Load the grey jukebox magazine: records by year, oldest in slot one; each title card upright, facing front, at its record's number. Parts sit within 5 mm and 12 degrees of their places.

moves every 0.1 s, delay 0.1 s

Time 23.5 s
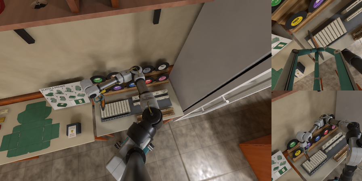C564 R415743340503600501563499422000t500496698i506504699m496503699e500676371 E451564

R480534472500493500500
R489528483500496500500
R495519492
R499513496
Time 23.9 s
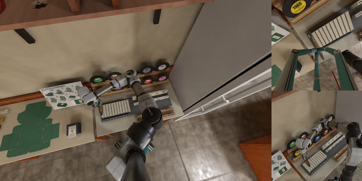C564 R409754332503600501569498428000t500496698i506504699m496503699e491682366 E451564

R500508498
R500505499
R500504499
hold
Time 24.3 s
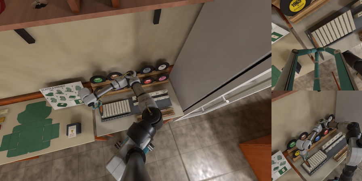C564 R408757332503600501569498428000t500496698i506504699m496503699e491684366 E451564

hold
R500500498
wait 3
R498500498500498499500
R497501498500497499500
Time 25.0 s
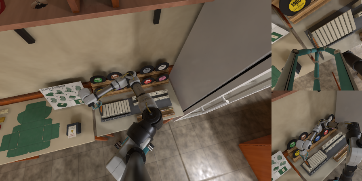C564 R408758332503600501569498428000t500496698i506504699m496503699e491684365 E451564

R497502498500497499500
R498503497
R499504497
R500506498
